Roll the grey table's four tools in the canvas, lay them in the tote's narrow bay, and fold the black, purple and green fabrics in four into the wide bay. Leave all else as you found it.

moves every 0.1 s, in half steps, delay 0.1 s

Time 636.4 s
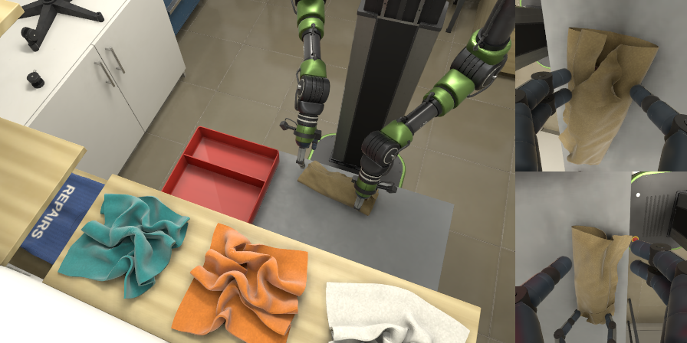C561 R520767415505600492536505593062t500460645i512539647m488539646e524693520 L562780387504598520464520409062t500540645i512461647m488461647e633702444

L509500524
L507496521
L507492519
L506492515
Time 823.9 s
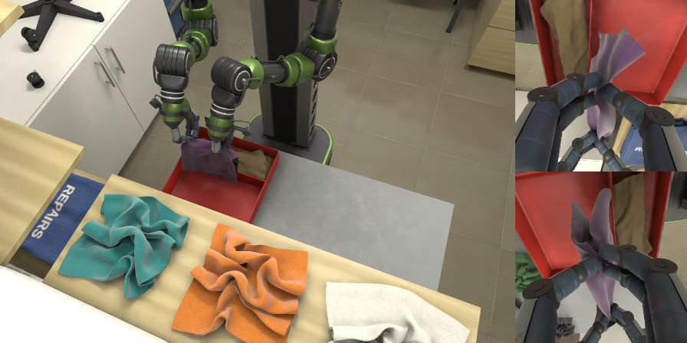C561 R435726408511599496539500592000t500492643i512507645m488508645e437713502 L459725399487599505465500406000t500507645i512493646m488493646e526712465

hold
hold
hold
hold
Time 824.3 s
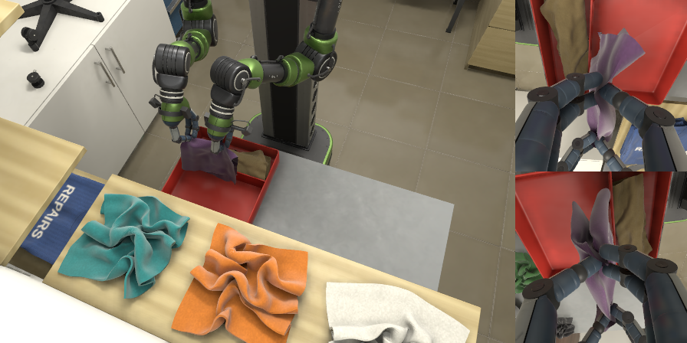C561 R434726409511599495540500592000t500492643i512507645m488508645e437713502 L458725400487599505465500406000t500507645i512493646m488493646e526712465

hold
hold
hold
hold
hold
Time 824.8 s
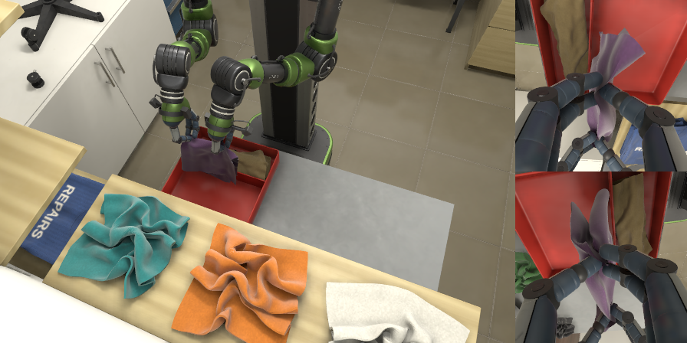C561 R434726408511599496540500592000t500492643i512507645m488508645e437713502 L459725399487599505465500406000t500507645i512493646m488493646e526712465

hold
hold
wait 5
R502506502 L502506502
R504512503 L504514503
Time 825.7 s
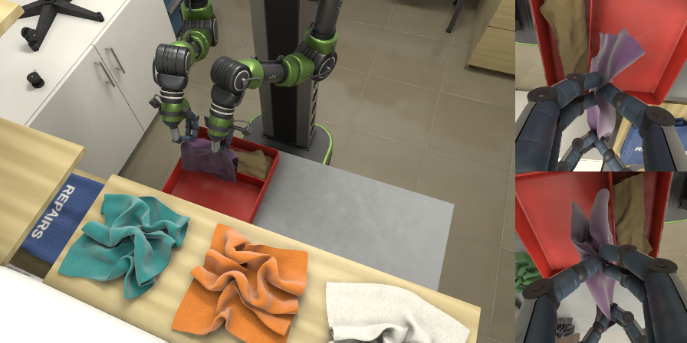C561 R434726408511599496540500592000t500492643i512507645m488508645e437713502 L459725399487599505465500406000t500507645i512493646m488493646e526712465

R506522503 L508522503
R508528503 L510528503
R510534503 L510532503
R509534505 L508534503
